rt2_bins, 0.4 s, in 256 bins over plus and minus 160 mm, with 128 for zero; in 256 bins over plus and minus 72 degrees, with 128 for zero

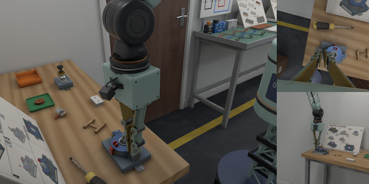R 820 -67 68, 0 0 -100, 12 -99 0, 7. Base. Camera 1042 317 487, -47 -74 -49, -84 54 -2

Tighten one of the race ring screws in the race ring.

0 128 128 128 128 128 128 235 128 128 128
